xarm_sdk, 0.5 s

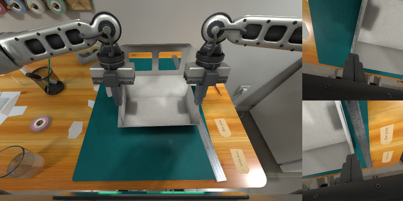R 358 -156 871, -33 -1 -95, 3 -100 0, 0. L 353 104 874, -31 1 -95, 0 -100 -1, 0. Base. Head 0 54. Camera 112 0 1214, 58 0 -81, 0 -100 0
right.set_servo_cartesian([358.3, -155.6, 870.6, -179.9, 19.1, 1.6])
right.set_gripper_position(0)
left.set_servo_cartesian([353.3, 104.1, 874.1, -179.2, 18.3, 0.1])
left.set_gripper_position(0)
base.move(0.0, 0.0, 0.0)
head.move(-0.1, 54.5)

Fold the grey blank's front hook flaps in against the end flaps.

right.set_servo_cartesian([366.0, -155.5, 866.3, -180.3, 22.6, 1.5])
left.set_servo_cartesian([361.1, 103.9, 870.1, -179.5, 22.2, 0.3])
base.move(0.1, -0.1, 0.0)
